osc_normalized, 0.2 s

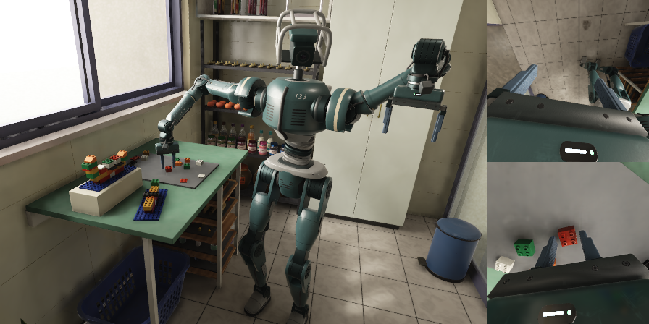R 229 -584 39, -1 1 -100, 83 -56 -1, 44. L 333 479 451, 0 0 -100, 0 -100 0, 110. Base. Camera 1275 559 679, -78 -51 -37, -56 83 4

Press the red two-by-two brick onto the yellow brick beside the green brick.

[-0.002, -0.005, -0.062, 0.000, 0.000, 0.000, 0.20, 0.000, 0.000, 0.000, 0.000, 0.000, 0.000, -1.00, 0.000, 0.000, 0.000]
